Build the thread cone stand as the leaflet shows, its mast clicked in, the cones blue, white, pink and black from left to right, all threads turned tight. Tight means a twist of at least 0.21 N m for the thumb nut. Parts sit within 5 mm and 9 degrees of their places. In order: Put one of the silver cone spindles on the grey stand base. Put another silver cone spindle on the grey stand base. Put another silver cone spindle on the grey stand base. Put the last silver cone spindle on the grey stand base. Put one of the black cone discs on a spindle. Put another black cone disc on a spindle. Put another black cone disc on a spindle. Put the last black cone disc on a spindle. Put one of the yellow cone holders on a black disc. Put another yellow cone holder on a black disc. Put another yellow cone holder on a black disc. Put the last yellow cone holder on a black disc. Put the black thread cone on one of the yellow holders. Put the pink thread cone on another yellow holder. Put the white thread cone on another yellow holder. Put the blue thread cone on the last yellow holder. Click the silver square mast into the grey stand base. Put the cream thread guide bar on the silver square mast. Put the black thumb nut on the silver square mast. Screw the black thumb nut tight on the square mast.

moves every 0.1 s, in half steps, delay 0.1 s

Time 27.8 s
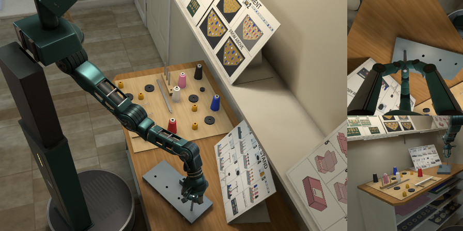C548 R535826431499600501451499587003t500490651i509505651m492505651e472762483

R500510500m529486477
R500510500m529486477
R500510500m529486477
R499510501m529486477
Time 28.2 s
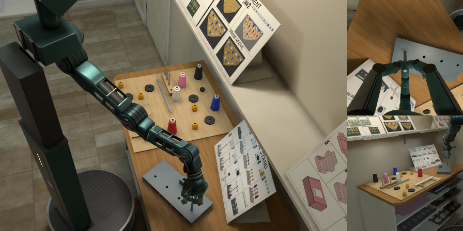C548 R535828431499600501451499587003t500490651i509505651m492505651e472761483

R500510500m529486477
R500512500m529486477
R500510500m529486477
R499508501m529486477
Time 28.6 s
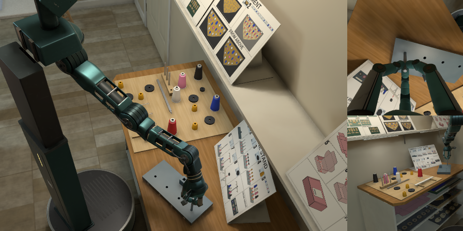C548 R535831431500600500451499587003t500490651i509505651m492505651e473760483

Ri471484475m529486477
R500500500i471484475m529486477
Ri471484475m529486477
Ri471484475m529486477
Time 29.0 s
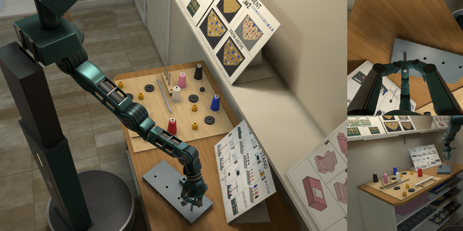C548 R535832431499600500451499587003t500490651i509505651m492505651e473760483

Rt500519488i473486478m527487479
Rt500509495i487493492m513494492
Rt500499500i500500501m500500501
Ri501500500m499500500
Rt500499500i501501500m499501500
Rt500499499i501501499m499501499
Rt500497499i503501499m497502499
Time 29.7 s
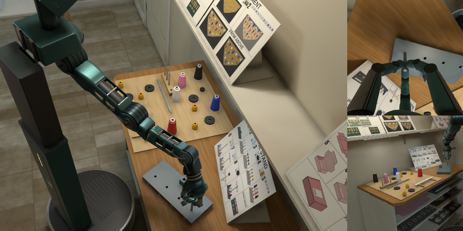C548 R535831431500600500451499587008t500487652i511506652m490506652e473759483

Rt500493500i507504500m493504500
Rt500494501i506503501
hold
hold
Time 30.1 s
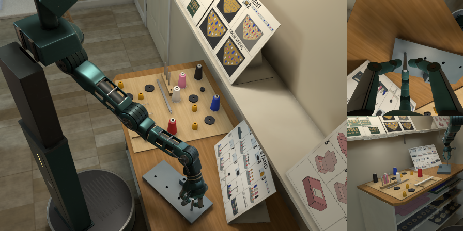C548 R535831431500600500451499587021t500481652i516509652m484509652e473759483

R500486500
R501466501t500499500
R510458524500496500500
R523462556500490500500
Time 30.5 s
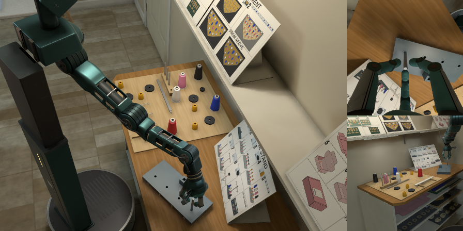C548 R535828431500600500451499587024t500480652i517510653m482510652e472761483

R532476584499484501500
R538486601499482501500
R537496608499482501500
R531498609500482500500
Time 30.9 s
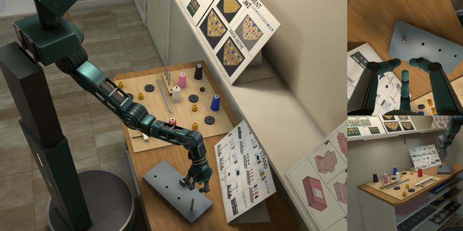C548 R541823446500600499443500582024t500480652i517510653m482510652e473769492

R525496609501482501500
R520496611501482501500
R514494612500482500500
R506496612500482500500
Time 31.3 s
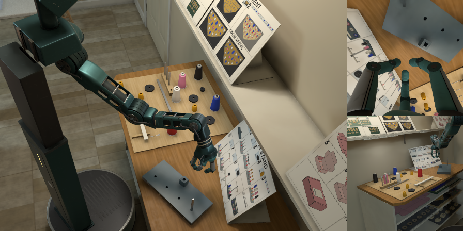C548 R547822469499600499433500574024t500480652i517510653m482510652e474775504

R499494613500482500500
R493496613501482501500
R489494612501482501500
R482494611501482501500
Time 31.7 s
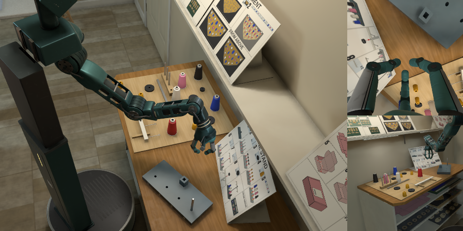C548 R547821493500600498424501565024t500480652i517510653m482510652e471781516

R474494609500480500500
R467494608500480500500
R462492605503480500500
R456492602503482500500
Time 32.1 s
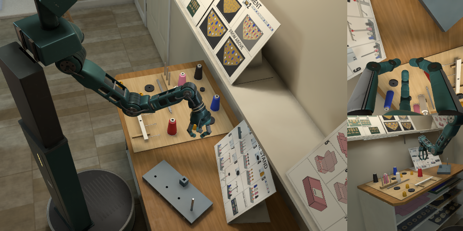C548 R542819516500600498416501553024t500480652i517510653m482510652e466787526

R456494602501480501500
R457494604501478501500
R472494606501476501500
R489496609501476501500
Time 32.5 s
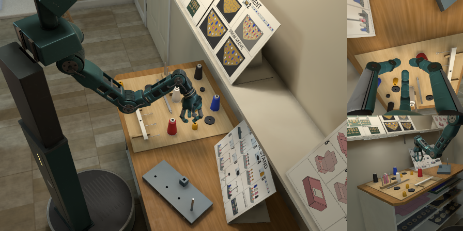C548 R533818537501600499409501540024t500480652i517510653m482510652e459792535

R499496613501474501500
R501496613501474501500
R497496612501474501500
R491496612501474499500
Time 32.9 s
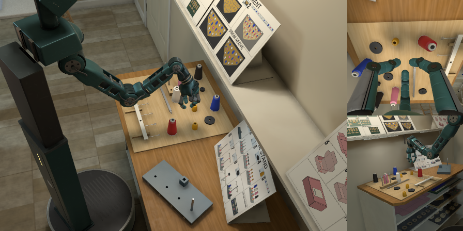C548 R531817563500600499402500521024t500480652i517510653m482510652e460789548

R486496612501474499500
R480494612500474500500
R476494608501474501500
R470496608503474500500
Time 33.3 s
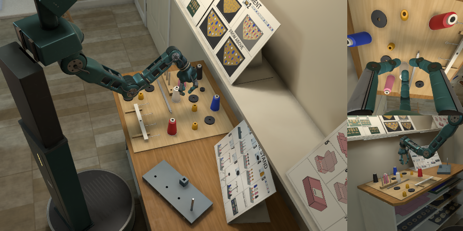C548 R528816587500600499400500502024t500480652i517510653m482510652e459785558

R465496605501476499500
R459494605501476499500
R453494602501476501500
R449494601501474501500
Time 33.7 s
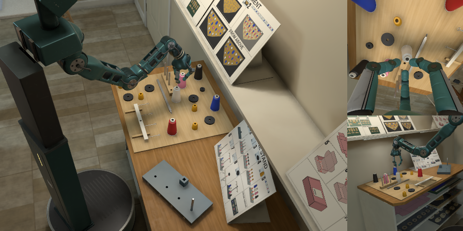C548 R521815606500600499401500486024t500480652i517510653m482510652e457783566

R447498597500476500500
R449502590500478500500
R464518563503484500500
R482534530503492500500
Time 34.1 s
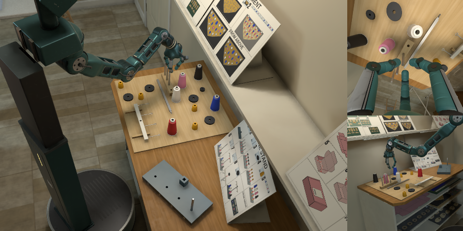C548 R511815626500600499405500469024t500480652i517510653m482510652e452779575

R496534504
hold
hold
R500500500
